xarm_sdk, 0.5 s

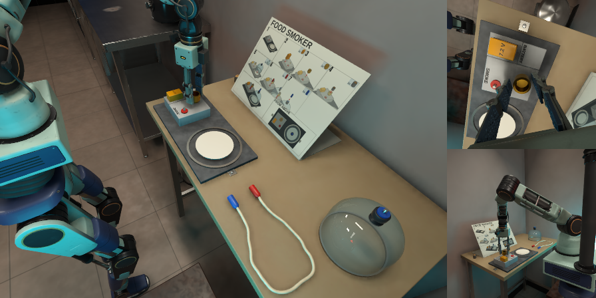R 496 45 85, 0 0 -100, 85 52 0, 46. Base. Camera 204 -604 586, 37 56 -74, 86 -51 4
arm.set_servo_cartesian([495.6, 45.4, 84.5, 179.9, 0.1, 121.6])
arm.set_gripper_position(284)
base.move(0.0, 0.0, 0.0)

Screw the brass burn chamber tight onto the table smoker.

arm.set_servo_cartesian([496.4, 45.4, 84.9, 180.1, -0.1, 182.6])
base.move(0.0, 0.1, 0.0)
